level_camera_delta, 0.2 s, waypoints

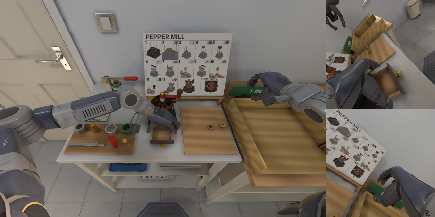R 347 352 397, -1 88 47, -1 -47 88, 36, tips 15 22 124, 24 72 126, 7 72 126, -10 40 66, -21 39 60. L -4 521 324, -1 100 5, -100 -1 -1, 96, tips 15 15 122, 20 -105 124, 4 -109 124, -12 -110 120, -28 -105 102. Base. Head 0 49. Camera 579, 0 75 66, 100 0 0

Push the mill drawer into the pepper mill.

R500500500500500500501t500500500i500500500m500500500r500500500l500500500 L500490497500492500500t500500500i500497498m500501500r500500500l499496498 E501500
